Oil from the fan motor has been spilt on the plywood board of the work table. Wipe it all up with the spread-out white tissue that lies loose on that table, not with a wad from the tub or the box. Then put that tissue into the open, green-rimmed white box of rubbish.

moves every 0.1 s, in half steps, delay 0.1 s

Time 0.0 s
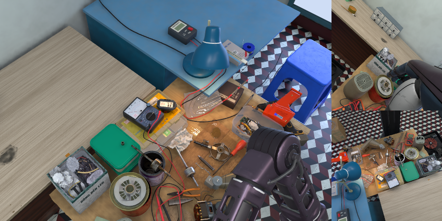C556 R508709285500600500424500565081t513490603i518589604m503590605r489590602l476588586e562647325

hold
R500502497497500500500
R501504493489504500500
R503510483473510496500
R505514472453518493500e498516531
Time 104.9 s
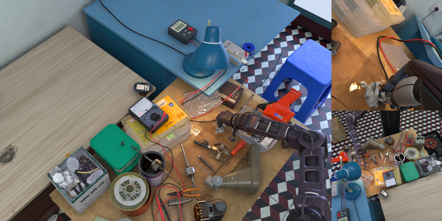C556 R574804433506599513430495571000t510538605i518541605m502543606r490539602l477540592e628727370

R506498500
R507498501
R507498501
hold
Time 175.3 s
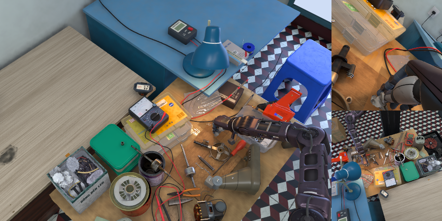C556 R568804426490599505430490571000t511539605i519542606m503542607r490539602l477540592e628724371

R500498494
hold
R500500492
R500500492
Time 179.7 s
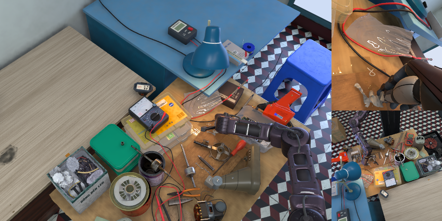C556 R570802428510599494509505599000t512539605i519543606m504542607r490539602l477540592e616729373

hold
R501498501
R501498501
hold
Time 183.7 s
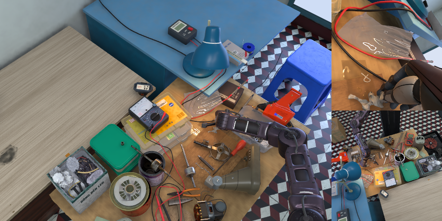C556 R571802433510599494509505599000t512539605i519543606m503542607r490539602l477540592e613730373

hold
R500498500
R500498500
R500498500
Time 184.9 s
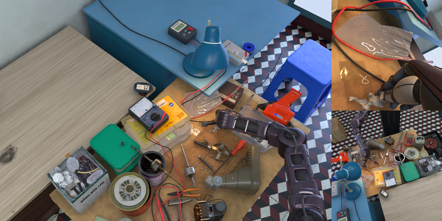C556 R571803434510599494509505599000t512539605i519543606m503542607r490539602l477540592e613730373

R500498500
R500498500
R500498500
R500498500
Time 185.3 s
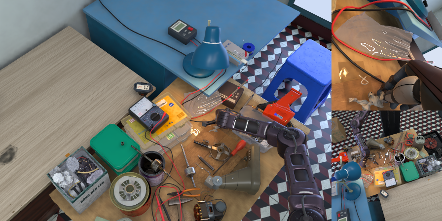C556 R571803435510599494509505599000t512539605i519543606m503542607r490539602l477540592e613730373

R500498500
R500498500
R500498500
hold
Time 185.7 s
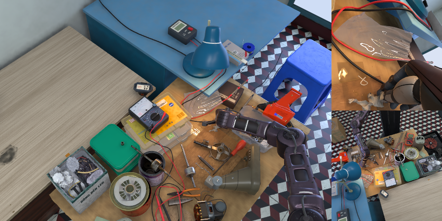C556 R571803435510599494509505599000t512539605i519543606m503542607r490539602l477540592e612730373

R500498500
hold
R500498500
hold
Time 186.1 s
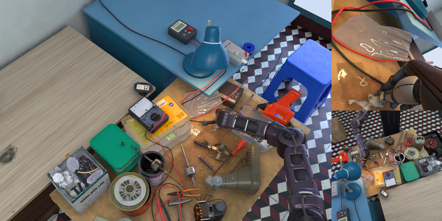C556 R571803435510599494509505599000t512539605i519543606m503542607r490539602l477540592e612730373

R499498499
hold
R497498500
hold
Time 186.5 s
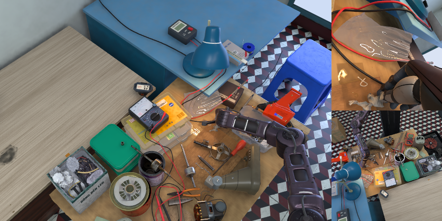C556 R571802435510599494509505599000t512539605i519543606m503542607r490539602l477540592e612730373

hold
R497498497
hold
hold
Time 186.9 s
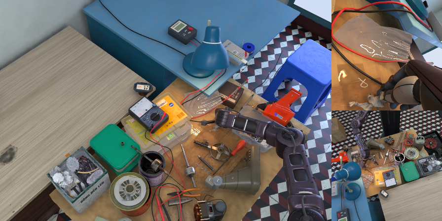C556 R570802436510599494509505599000t512539605i519543606m503542607r490539602l477540592e612730373

hold
R499500499
hold
R497498497
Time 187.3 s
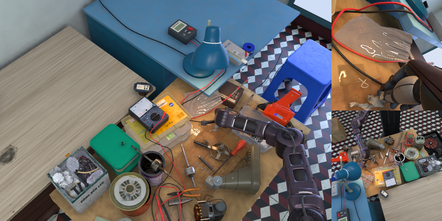C556 R570803436510599494509505599000t512539605i519543606m503542607r490539602l477540592e611731373

R497498497
hold
R497498497
hold
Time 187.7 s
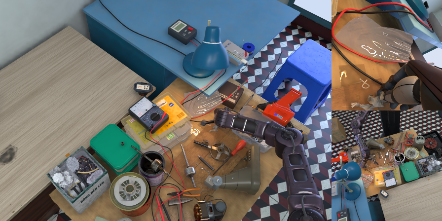C556 R570803435510599494509505599000t512539605i519543606m503542607r490539602l477540592e611731373

hold
hold
R499498499
hold
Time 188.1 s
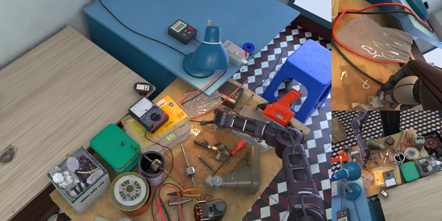C556 R569803435510599494509505599000t512539605i519543606m503542607r490539602l477540592e611731373

R499498499
R497498497
hold
R497498497
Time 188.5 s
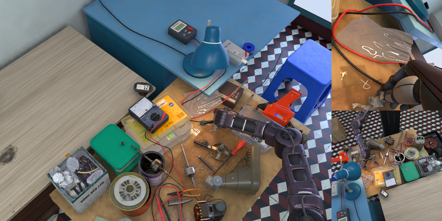C556 R569802435510599494509505599000t512539605i519543606m503542607r490539602l477540592e611731373

hold
hold
R499498496
hold
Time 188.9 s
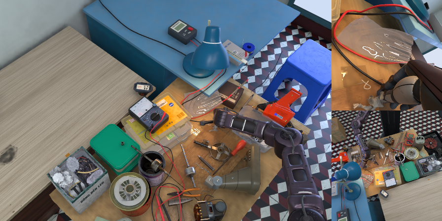C556 R569802435510599494509505599000t512539605i519543606m503542607r490539602l477540592e610731373

R497498497
hold
R497500497
hold
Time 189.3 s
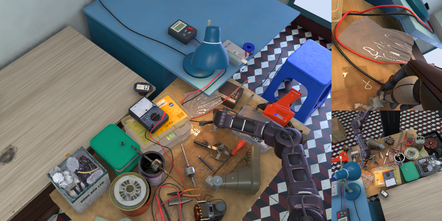C556 R568802435510599494509505599000t512539605i519543606m503542607r490539602l477540592e610731373

R499498496
hold
hold
R499498499
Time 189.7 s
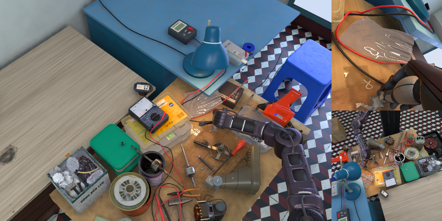C556 R568802435510599494509505599000t512539605i519543606m503542607r490539602l477540592e610731373

R497500497
hold
R499498496
hold
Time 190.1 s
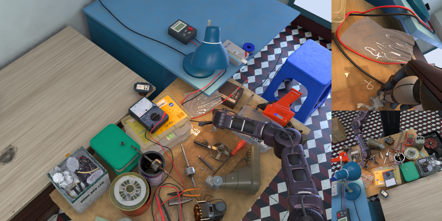C556 R568803435510599494509505599000t512539605i519543606m503542607r490539602l477540592e610731373

hold
R497498497
hold
hold
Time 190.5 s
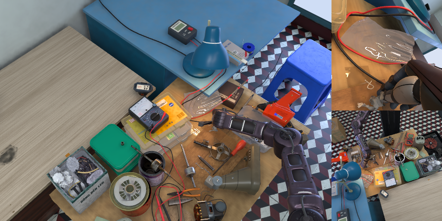C556 R567803434510599494509505599000t512539605i519543606m503542607r490539602l477540592e610731373

hold
R499500496
hold
hold
